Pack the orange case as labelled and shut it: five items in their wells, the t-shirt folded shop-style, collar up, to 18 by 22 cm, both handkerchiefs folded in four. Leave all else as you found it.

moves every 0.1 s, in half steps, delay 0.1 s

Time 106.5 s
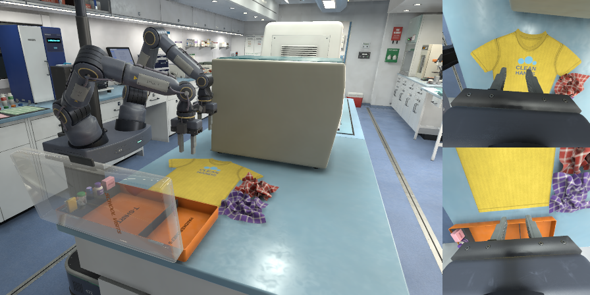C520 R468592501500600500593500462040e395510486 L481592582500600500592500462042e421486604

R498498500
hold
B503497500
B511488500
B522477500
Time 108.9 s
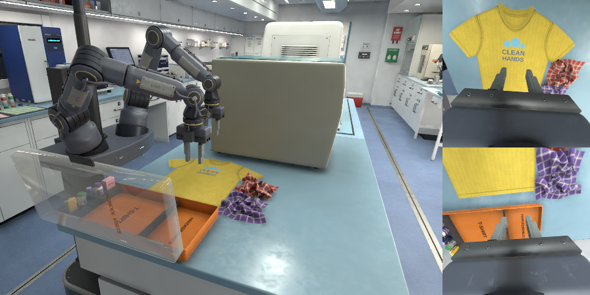C520 R477593479501600500593500462040e404510463 L491593560500600500593500462042e431487581

R511544521 L544546531
R513556523 L552556535
R511564523 L554564538
R511568523 L552568537
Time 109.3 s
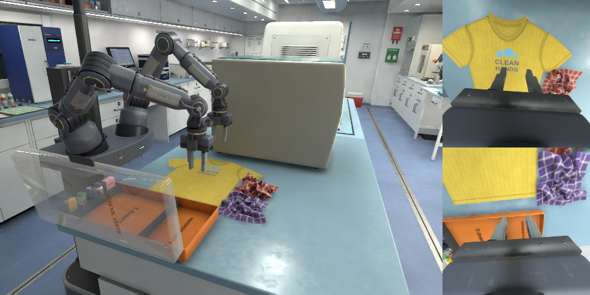C520 R481607484500600500593500462040e410516465 L504607569500600500592500462042e443495580

R509570521500500500500 L548572533
R507574518 L546574531
R505574514 L542574529
R503576512 L540576527
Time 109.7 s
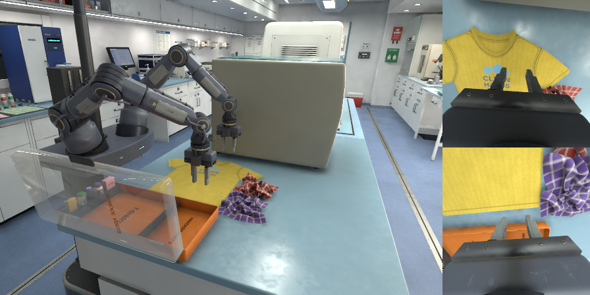C520 R482622487500600500593500463040e417524466 L513621575500600500593500462042e456508581

R501570510e524548502 L533570520
R500562506e520546499 L525562518
R498546502 L515548511
R498532502 L510532507
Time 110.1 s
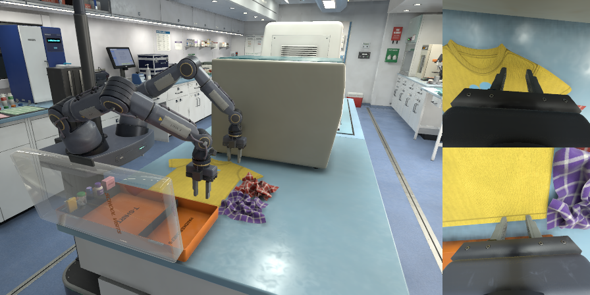C520 R483635489500600500593500463040e421533467 L519635578500600500592500462042e464520582

R498516502 L504514504
L500504502
hold
hold
hold
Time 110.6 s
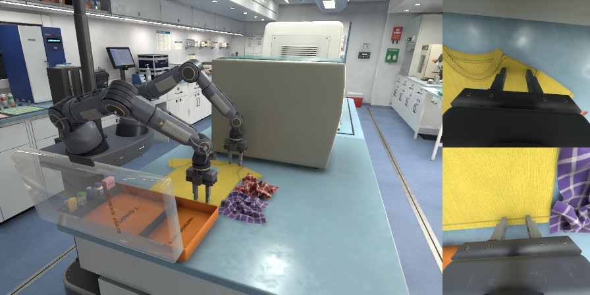C520 R483638489500600500593500463040e422534467 L520638579500600500592500462042e465522582

hold
L498498500
L498498498
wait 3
R498500502 L498500502
R498502502 L498502502
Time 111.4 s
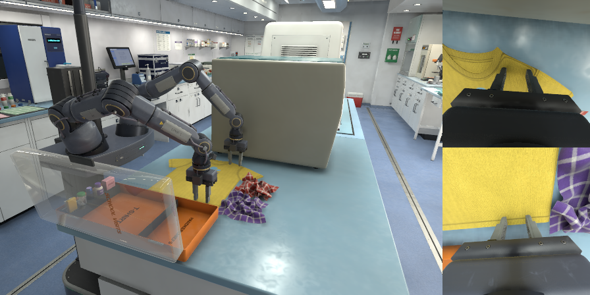C520 R483638489500600500593500463040e422534467 L520638578500600500592500462042e465522582

R498504500 L498504500
R498506500 L498506500
R498506500 L498506500
R498506500 L498504500500500500497
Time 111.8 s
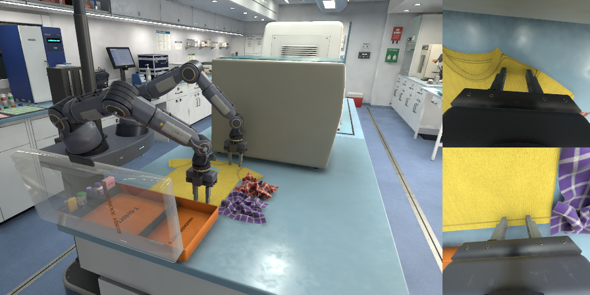C520 R483639489500600500593500463040e422535467 L520639578500600500592500462042e466523582

R498506500 L498504500
R498506500 L498506500
hold
hold
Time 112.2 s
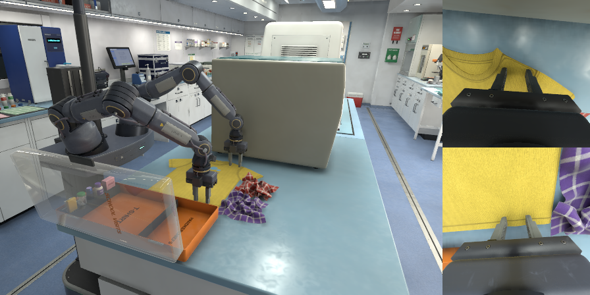C520 R483639489500600500593500463040e422535467 L520639578500600500592500462039e466523582

R498506500500500500493 L498506500500500500494
hold
R498504500 L496504502
hold
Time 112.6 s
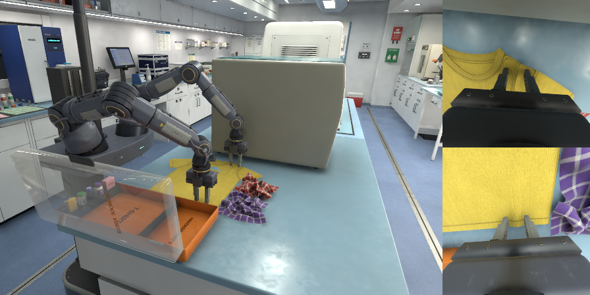C520 R483639489500600500593500463033e422535467 L520639578500600500593500462033e466523582

hold
hold
R498504502500500500494 L498506500500500500494
hold
L496504502
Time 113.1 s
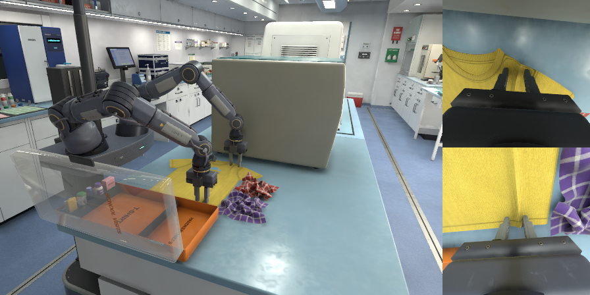C520 R483639489500600500593500463027e423535467 L520639578500600500593500462032e466523582

hold
hold
hold
R498504500500500500494 L498506500500500500494
hold
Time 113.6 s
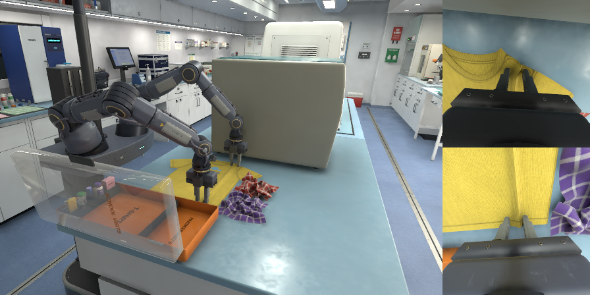C520 R483639489500600500593500463027e423535467 L520639578500600500593500462022e466523582

hold
L496504502
R498506500
hold
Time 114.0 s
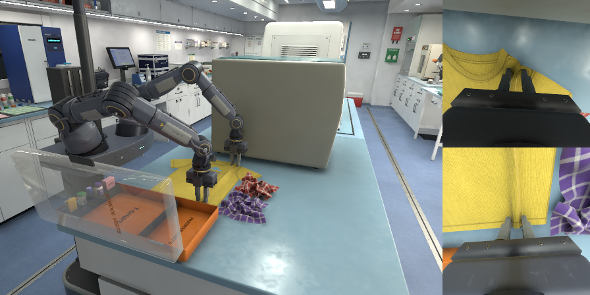C520 R483639489500600500593500463022e423535467 L520639578500600500593500462021e466523582

R496504500500500500494 L498506502500500500495
hold
hold
hold
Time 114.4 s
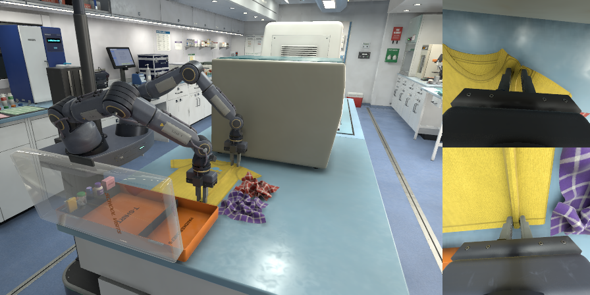C520 R483639489500600500593500463016e423535467 L520639578500600500593500462020e466523582

R498506500 L496504500
hold
R496504500500500500495 L498506502500500500494
hold
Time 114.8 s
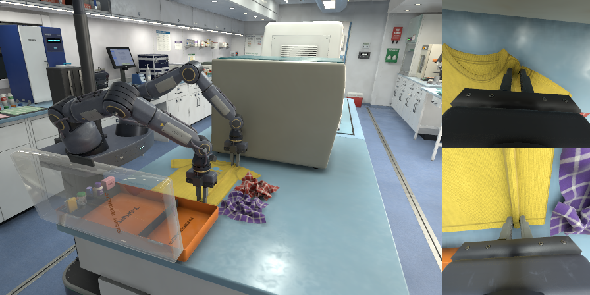C520 R483639489500600500593500463016e423535467 L520639578500600500593500462011e466523582

hold
L496504502
R498506500
hold
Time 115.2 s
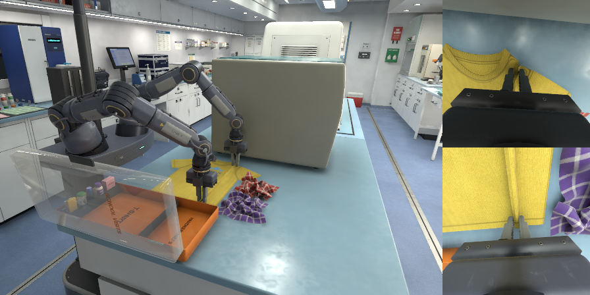C520 R483639489500600500593500462011e423535467 L520639578500600500593500462011e466523582

R496504500500500500496 L498506500500500500496
hold
hold
hold
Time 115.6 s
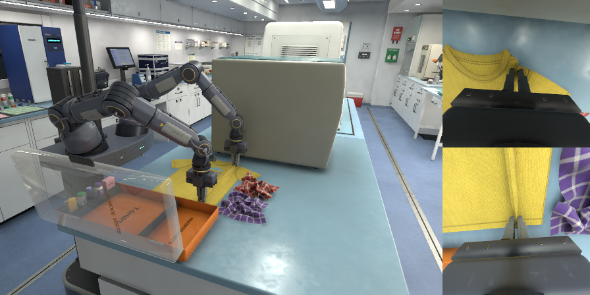C520 R483639489501600500593499463006e422535467 L520639578500600500593500462005e466523582

R496506500 L496504502
hold
L496506502500500500495
hold
hold
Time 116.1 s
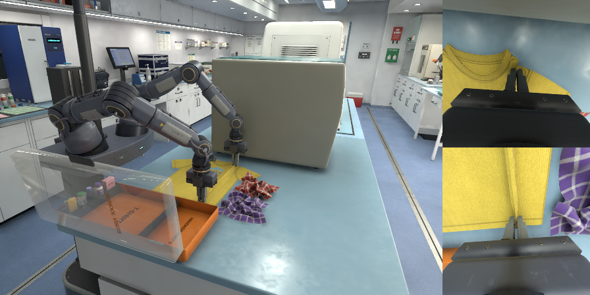C520 R483639489501600500593499462006e422535467 L520639578501600499593499462003e466523582

hold
hold
hold
L496504502
hold
R496504500
L496506502
hold
R496506500
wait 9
L496504502
hold
R496504500 L498506502
hold
hold
R498506500
L496504502
hold
hold
R496504500 L496506502
hold
hold
R496506502
hold
hold
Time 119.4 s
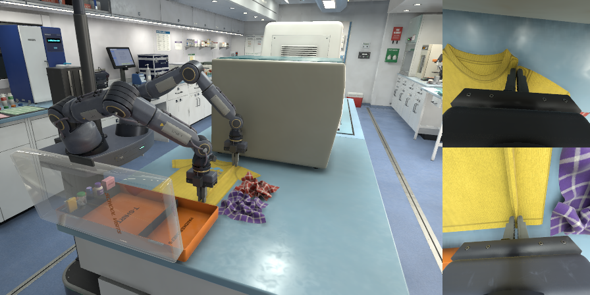C520 R483639489501600500593499463005e423535467 L520639578501600499593499462003e466523582

hold
hold
R496504500
hold
hold
R496506500 L498504502
hold
hold
L496506502
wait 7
R496504500500502502500 L496504502502500502500
hold
hold
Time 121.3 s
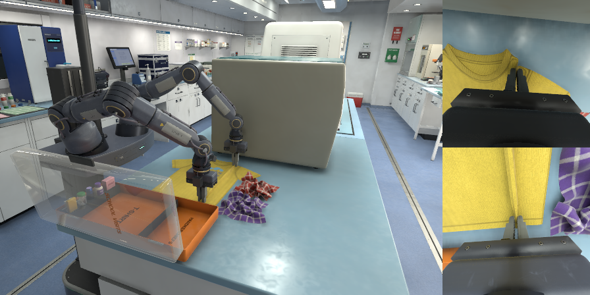C520 R483639489500600500592500462005e423535467 L520639578500600500593500462003e466523582

R496500502 L496502502
R494492502 L494492502
R492480501500500500495 L490480503
R486464505 L484464507
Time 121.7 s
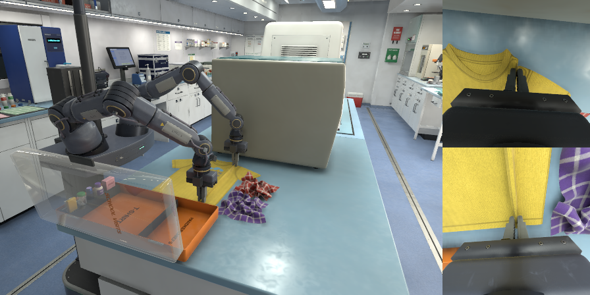C520 R482638489500600500592500462005e422534467 L519638579499600500593501462003e465521582

R478456507 L479456511
R471452510 L475454512
R469454510 L471454512
R469458512 L469456514
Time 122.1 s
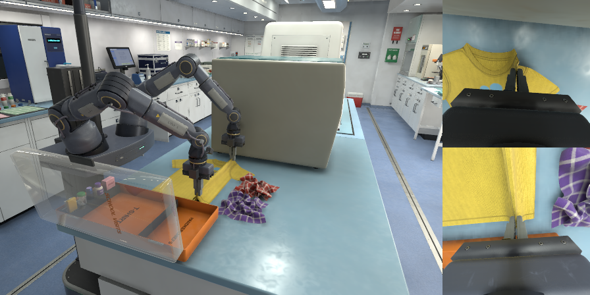C520 R477628491500600500592500462003e417524466 L514628581500600500593500462003e460512584

R467460512 L467460514
R465460514 L465462514
R465462514 L465462516
R463462514 L465462516
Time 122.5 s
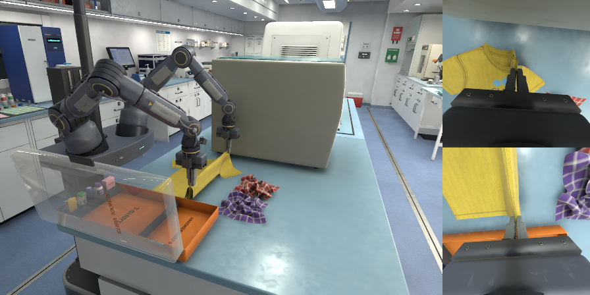C520 R471621493500600500592500462003e412516466 L508621583500600500593500462003e454503587

R461462513 L463462516
R461464515 L461462515
R463464516 L461464515
R463464516 L461464515
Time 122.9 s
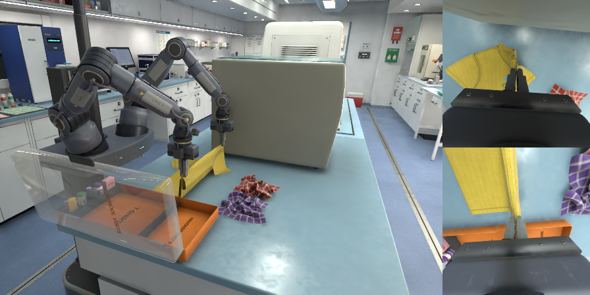C520 R463613497500600500592500462003e405508467 L500613587500600500593500462003e446495590

R461466515e472476496 L463466516
R459466515 L461466515
R459466515 L459466515
R459466515 L459466515
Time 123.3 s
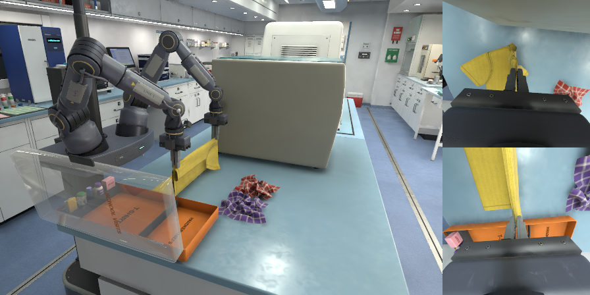C520 R455605500500600500592500462003e398502467 L492605590500600500593500462003e438488594

R461468517 L461468517
R465472516 L465472516
R469476512 L469476512
R477482509 L477482509
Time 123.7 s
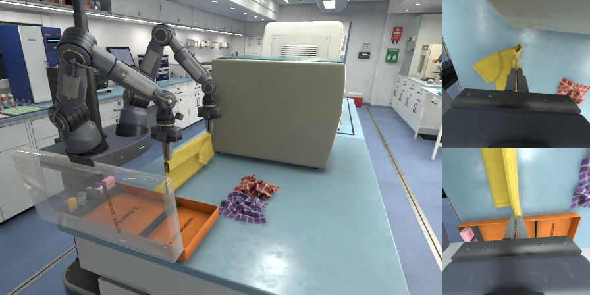C520 R448599503500600500592500462003e392496468 L484599593500600500593500462003e430483599

R484488505 L484488507
R490494503 L490494503
hold
hold
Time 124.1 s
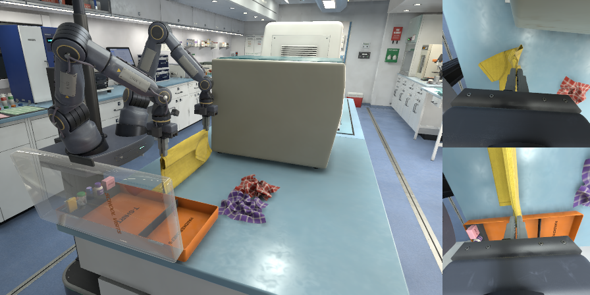C520 R445597504500600500592500462003e390495468 L482597594500600500593501462003e428481600

hold
L498498502
hold
hold
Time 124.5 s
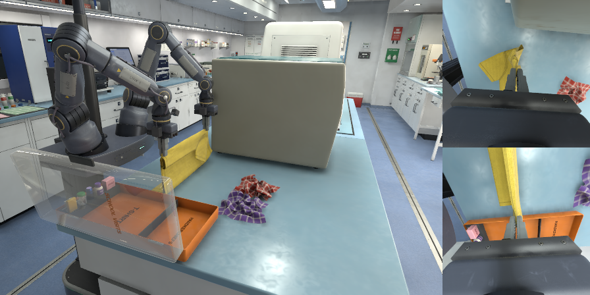C520 R445597504500600500592500462003e390495468 L482597594499600500593501462003e428481601

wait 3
R498500500
hold
R498500500
hold
hold
R506506496 L506506496
R514516493 L516516493
R525524488 L527524490
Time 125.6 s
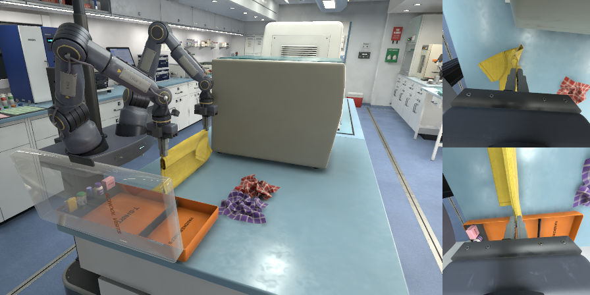C520 R447599503500600500592500462003e392496468 L484599594499600500593501462003e430483599

R531528486500498500500 L531528488
R531530486500498502500 L533530486
R531530486500500502500 L533530486500500500500
R533528486502500502500 L533528488502500502500
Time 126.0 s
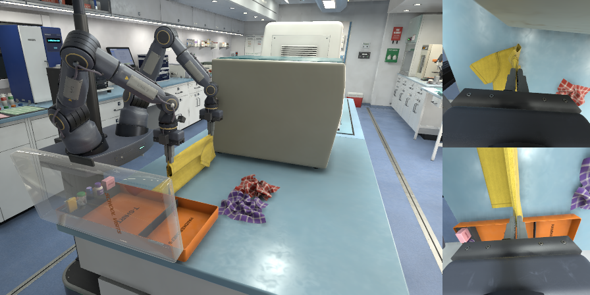C520 R454606500498600500593502462003e399502467 L491605591499600501593501462003e439488594

R533528486502500502500 L533528486502500504500
R533530486502500504500 L533528486502500504500
R533530486502500504500 L533528486502500504500
R533530486502500504500 L533530486502500504500
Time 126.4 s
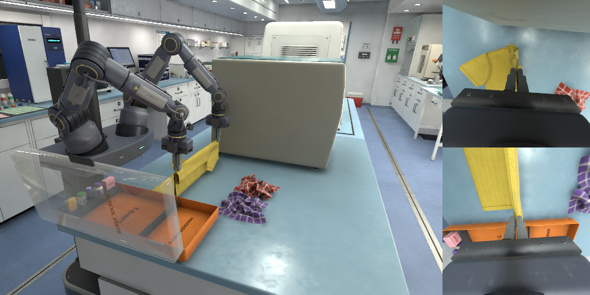C520 R461611498495600502593505463003e407510466 L498611588496600502592505462003e448496589

R533528486502500504500 L533530486502500502500
R531528486502500504500 L531528488502500504500
R531530486502500504500 L531528486502500506500
R533530486502500506500 L533530486504500506500
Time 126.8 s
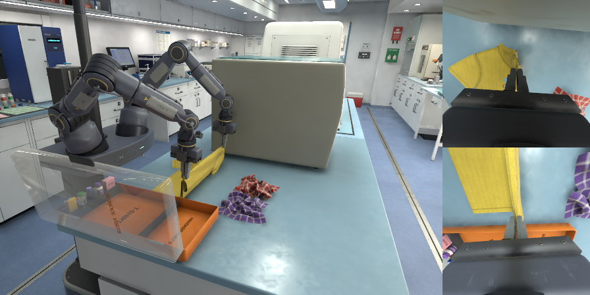C520 R469619494491600504592509463003e413519465 L506619584491600504592509462003e455505585

R535530486502500506500 L533530486504500506500
R533528486502500506500 L533530488502500506500
R531528486504500506500 L533528488502500506500
R531530486504500506500 L533530486504500506500
